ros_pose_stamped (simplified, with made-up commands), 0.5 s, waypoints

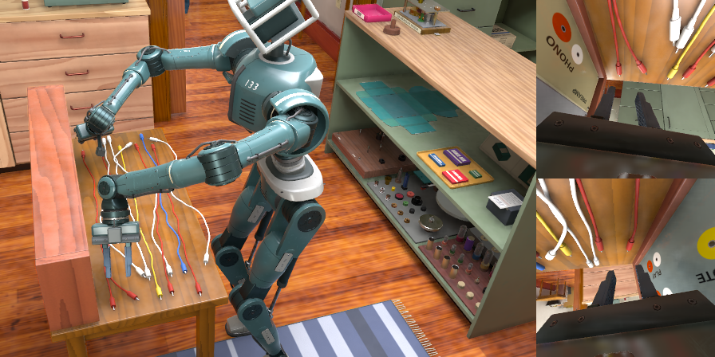R 554 -298 947, 20 -67 -71, 96 29 0, 36. L 550 354 956, 10 56 -82, -98 20 2, 36. Base. Camera 618 1392 1979, -32 -75 -58, -94 35 7
right_pose: {position: {x: 0.5536, y: -0.2984, z: 0.9473}, orientation: {x: 0.551, y: 0.744, z: -0.227, w: 0.303}}
right_gripper: {position: 0.0355}
left_pose: {position: {x: 0.5497, y: 0.3541, z: 0.9561}, orientation: {x: -0.600, y: 0.743, z: 0.195, w: 0.223}}
left_gripper: {position: 0.0358}
base: {forward: 0.0000, left: 0.0000, turn_left: 0.000}

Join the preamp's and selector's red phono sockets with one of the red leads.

right_pose: {position: {x: 0.5579, y: -0.2980, z: 0.9442}, orientation: {x: 0.553, y: 0.740, z: -0.229, w: 0.306}}
left_pose: {position: {x: 0.5543, y: 0.3632, z: 0.9439}, orientation: {x: -0.615, y: 0.728, z: 0.197, w: 0.230}}
